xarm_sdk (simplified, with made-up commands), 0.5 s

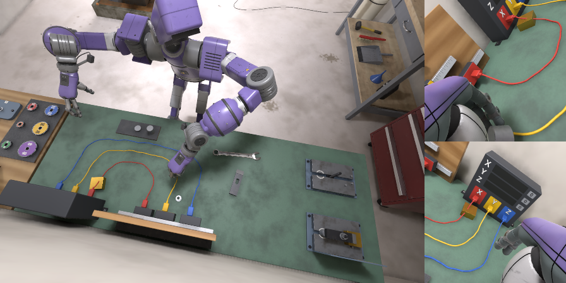R 432 -297 187, 0 0 -100, 100 0 0, 96, tips 15 -12 123, 23 106 124, 6 106 125, -10 40 66. L 581 153 67, 5 7 -100, -82 57 0, 24, tips 15 -28 124, 24 -67 125, 6 -68 125, -10 -43 56. Base. Camera 775 308 878, -40 -6 -91, -23 97 4
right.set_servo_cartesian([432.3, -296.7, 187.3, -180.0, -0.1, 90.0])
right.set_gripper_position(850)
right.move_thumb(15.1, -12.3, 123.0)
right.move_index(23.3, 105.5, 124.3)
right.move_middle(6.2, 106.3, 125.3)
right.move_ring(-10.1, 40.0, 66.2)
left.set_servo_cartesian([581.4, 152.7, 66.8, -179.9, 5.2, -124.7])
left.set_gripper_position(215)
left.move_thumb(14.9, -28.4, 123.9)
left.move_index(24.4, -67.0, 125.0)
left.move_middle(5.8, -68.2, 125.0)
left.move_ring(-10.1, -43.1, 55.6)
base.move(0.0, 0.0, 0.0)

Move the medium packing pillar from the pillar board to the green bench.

right.set_servo_cartesian([432.1, -296.5, 187.3, -180.0, -0.1, 90.0])
right.move_thumb(14.9, -12.0, 123.1)
right.move_index(22.6, 105.6, 124.3)
right.move_middle(5.4, 106.3, 125.3)
right.move_ring(-10.1, 39.5, 66.8)
left.set_servo_cartesian([574.0, 157.7, 63.0, -179.7, 25.9, -147.5])
left.set_gripper_position(82)
left.move_thumb(17.9, -56.4, 112.9)
left.move_index(21.4, -52.9, 120.6)
left.move_middle(5.4, -52.9, 119.1)
left.move_ring(-10.1, -42.5, 56.0)
base.move(0.1, 0.2, 0.0)
